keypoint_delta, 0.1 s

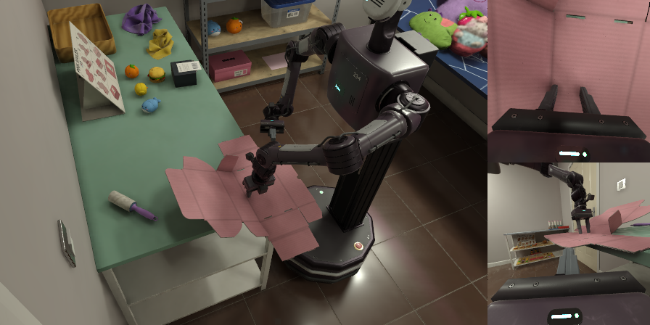R 184 1236 1245, -1 -17 -99, -100 -1 1, 0. L 94 1218 926, -9 98 20, 91 0 41, 43. Base. Camera 2015, 3 75 66, 100 -4 0

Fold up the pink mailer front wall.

R509532468503499501494499501 L503512500505499502497500498 B500500500
